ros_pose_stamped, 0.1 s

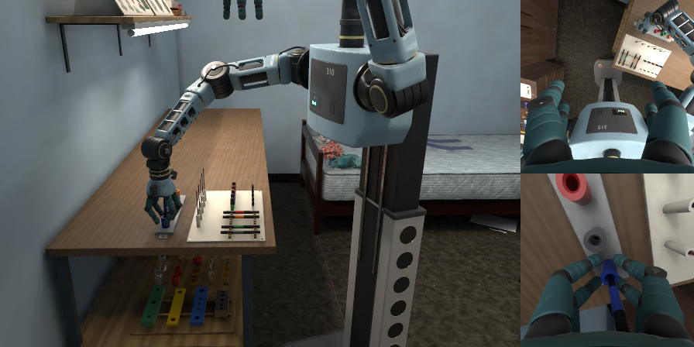R 535 -224 32, -3 2 -100, -81 58 3, 14, tips 19 -15 131, 19 15 131, -19 16 131, -19 -15 132. L 350 16 619, 0 0 -100, 0 -100 0, 112, tips 19 66 131, 19 -66 131, -19 -66 131, -19 66 131. Base. Camera 634 983 614, -30 -89 -35, -95 32 0
right_pose: {position: {x: 0.5346, y: -0.2237, z: 0.0320}, orientation: {x: 0.457, y: -0.889, z: -0.013, w: 0.007}}
right_gripper: {position: 0.0142}
right_thumb: {thumb_x: 0.0186, thumb_y: -0.0150, thumb_z: 0.1313}
right_index: {index_x: 0.0186, index_y: 0.0154, index_z: 0.1312}
right_middle: {middle_x: -0.0186, middle_y: 0.0156, middle_z: 0.1313}
right_ring: {ring_x: -0.0186, ring_y: -0.0154, ring_z: 0.1315}
left_pose: {position: {x: 0.3496, y: 0.0163, z: 0.6194}, orientation: {x: -1.000, y: 0.000, z: 0.002, w: 0.001}}
left_gripper: {position: 0.1117}
left_thumb: {thumb_x: 0.0186, thumb_y: 0.0661, thumb_z: 0.1310}
left_index: {index_x: 0.0186, index_y: -0.0661, index_z: 0.1310}
left_middle: {middle_x: -0.0186, middle_y: -0.0661, middle_z: 0.1310}
left_ring: {ring_x: -0.0186, ring_y: 0.0661, ring_z: 0.1310}
base: {forward: 0.0000, left: 0.0000, turn_left: 0.000}

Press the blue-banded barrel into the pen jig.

right_pose: {position: {x: 0.5321, y: -0.2212, z: 0.0279}, orientation: {x: 0.458, y: -0.889, z: -0.001, w: 0.001}}
right_gripper: {position: 0.0144}
right_thumb: {thumb_x: 0.0186, thumb_y: -0.0143, thumb_z: 0.1310}
right_index: {index_x: 0.0186, index_y: 0.0155, index_z: 0.1311}
right_middle: {middle_x: -0.0186, middle_y: 0.0152, middle_z: 0.1313}
right_ring: {ring_x: -0.0186, ring_y: -0.0156, ring_z: 0.1317}
left_pose: {position: {x: 0.3485, y: 0.0170, z: 0.6196}, orientation: {x: -1.000, y: 0.000, z: 0.000, w: 0.000}}
